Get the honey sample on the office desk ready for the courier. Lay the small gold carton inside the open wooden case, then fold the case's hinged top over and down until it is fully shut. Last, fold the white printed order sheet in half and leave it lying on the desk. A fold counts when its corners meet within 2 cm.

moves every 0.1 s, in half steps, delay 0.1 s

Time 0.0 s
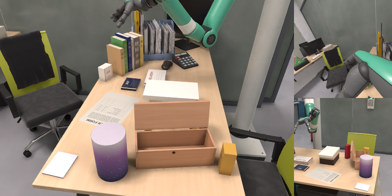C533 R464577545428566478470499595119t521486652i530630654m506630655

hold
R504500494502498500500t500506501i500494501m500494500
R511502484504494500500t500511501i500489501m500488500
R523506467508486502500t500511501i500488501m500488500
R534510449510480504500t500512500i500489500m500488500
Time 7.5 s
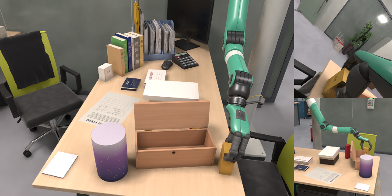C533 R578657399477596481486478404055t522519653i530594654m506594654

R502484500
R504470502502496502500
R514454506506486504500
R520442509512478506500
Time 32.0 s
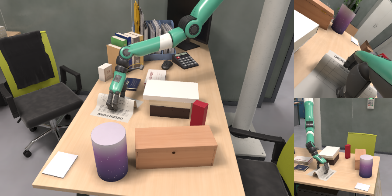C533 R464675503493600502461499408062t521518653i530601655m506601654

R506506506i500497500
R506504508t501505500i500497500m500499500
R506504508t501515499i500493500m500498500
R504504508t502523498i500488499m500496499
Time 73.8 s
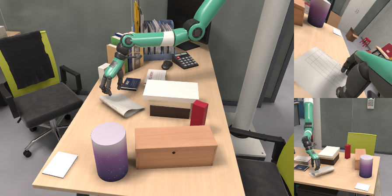C533 R457663518496600504433500426052t521522654i530594655m506594655

R477516485500502500500
R479520483
R481524483
R485522484
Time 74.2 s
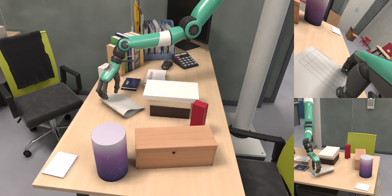C533 R452667514496600504432501427052t521522654i530594655m506594655

R492522488498500502500
R496522494
R498518498496500504500
R500516500496500504500
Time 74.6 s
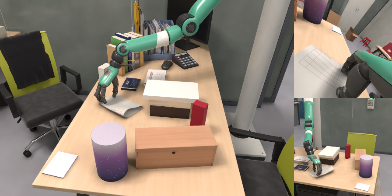C533 R450672512495600502432498427052t521522654i530594655m506594655

R504516504496500504500
R502510504
R502506504
hold
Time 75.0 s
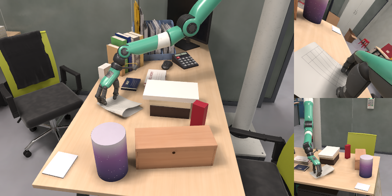C533 R451674513493600501432496427052t521522654i530594655m506594655

hold
hold
R500502500494500502500
R500502502490500502500t500498500i500501500m500501500
R500504500t501497500i500503500m500502500
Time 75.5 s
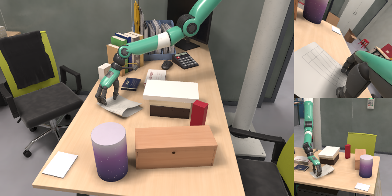C533 R451674512492600498432493427053t521521654i530594655m506594655

R498506496t500498500i500502500
R498506494t500495500i500504500m500504500
R498506494i500502500m500502500
R496506494500500500500t501494499i500505500m500505499
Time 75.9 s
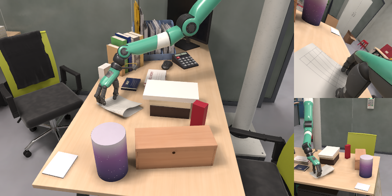C533 R450674512493600497432493427061t521517653i530598655m506598655

Rt501497499i500502500m500502499
R498504496500500500500t501494500i500505500m500505500
R498504496502500500500t501496500i500503500m500503500
R498504494t501493500i500506500m500506500
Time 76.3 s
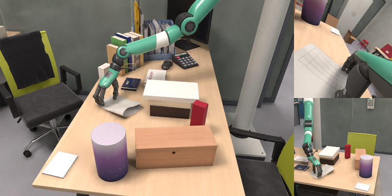C533 R449674511493600498432494427070t521512653i530602655m505602654

R498504496502500498500t501494500
hold
hold
hold
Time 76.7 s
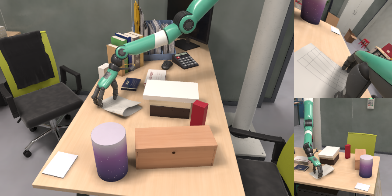C533 R448675510494600499432495427079t522507653i530606655m505607654

hold
R500502498t500497500i500502500m500502500
R500504496500500500500t500496500i500503500m500503500
R498504496502500498500t500495500i500505500m500503500
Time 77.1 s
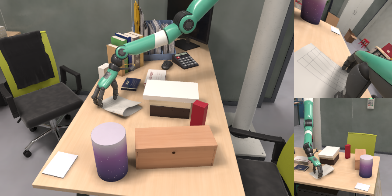C533 R448675510494600499432496427081t522506653i530606655m505608654

R498504496
R498502498502500498500i500507499
R500498498502500498500i500508499
R500496498502500498500t500496500i500509499
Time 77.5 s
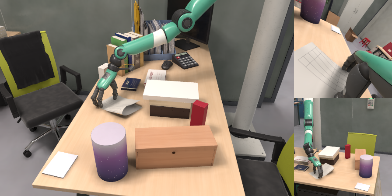C533 R448675510497600501432499427082t522506653i530606655m505610654

R500496498502500498500
Ri500509500
Rt499494500
Rt499498500i500503500m500498500
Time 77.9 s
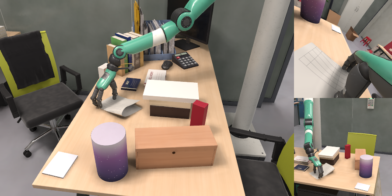C533 R448674509498600502432500427081t522508653i530609655m505610654

Rt499502500i500498500m500499500
Rt500507500i500494500m500497500
Rt500513500i500490500m500496500
Rt501515499i500489500m500494500
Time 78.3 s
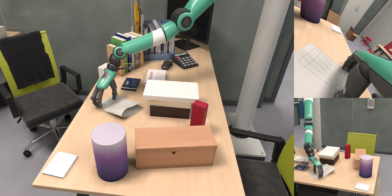C533 R448674509498600502432500427074t522513654i530605655m505608654

Rt500515498i500489499m500493499
Rt500508499m500494500
Rt499500500i500498500
Rt499491501i500506501m500501501
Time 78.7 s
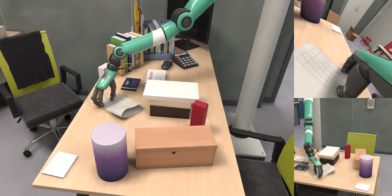C533 R448674509498600502432500427049t522528652i530593654m505600654

Rt499486501i500509501
Ri500507500m500503500
hold
hold
